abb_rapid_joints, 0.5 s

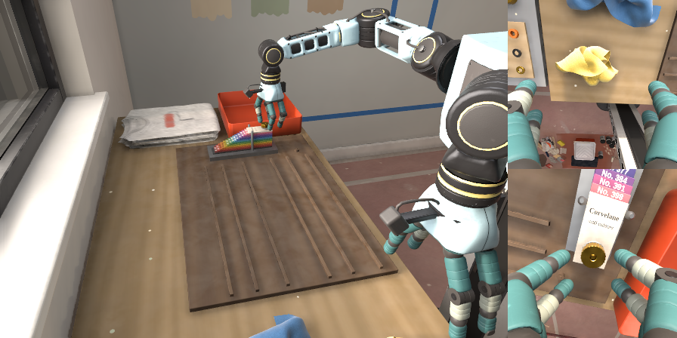R joints 26 95 -38 90 94 -78 72, 386 -557 910, 0 0 -100, 25 -97 0, 45, tips 19 -30 131, 19 31 131, -19 30 131, -19 -30 131. L joints 98 64 -79 113 -79 106 -38, 418 259 1072, 0 0 -100, 0 -100 0, 112, tips 19 66 131, 19 -66 131, -19 -66 131, -19 66 131. Torso joints 690. Base. Camera 704 509 1434, -20 -82 -54, -97 25 -1
T_ROB_R: MoveAbsJ [26.2,94.6,-38.2,89.6,94.1,-78.1,72.3], vmax, fine, tool0;
T_ROB_R: g_MoveTo 44.8;
T_ROB_R: Set_thumb [18.6,-30.5,130.9];
T_ROB_R: Set_index [18.6,30.6,131.2];
T_ROB_R: Set_middle [-18.6,29.5,131.1];
T_ROB_R: Set_ring [-18.6,-29.8,131.1];
T_ROB_L: MoveAbsJ [98.3,63.9,-78.5,113.5,-78.8,105.8,-38.4], vmax, fine, tool0;
T_ROB_L: g_MoveTo 111.7;
T_ROB_L: Set_thumb [18.6,66.1,131.0];
T_ROB_L: Set_index [18.6,-66.1,131.0];
T_ROB_L: Set_middle [-18.6,-66.1,131.0];
T_ROB_L: Set_ring [-18.6,66.1,131.0];
Set_torso [689.9];
Set_base [0.0,0.0,0.0];

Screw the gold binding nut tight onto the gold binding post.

T_ROB_R: MoveAbsJ [33.8,99.4,-36.6,92.1,97.5,-87.3,72.1], vmax, fine, tool0;
T_ROB_R: g_MoveTo 45.0;
T_ROB_R: Set_thumb [18.6,-31.0,130.9];
T_ROB_R: Set_index [18.6,30.4,131.2];
T_ROB_R: Set_middle [-18.6,30.1,131.1];
T_ROB_R: Set_ring [-18.6,-30.6,131.2];
Set_base [0.1,0.1,0.0];
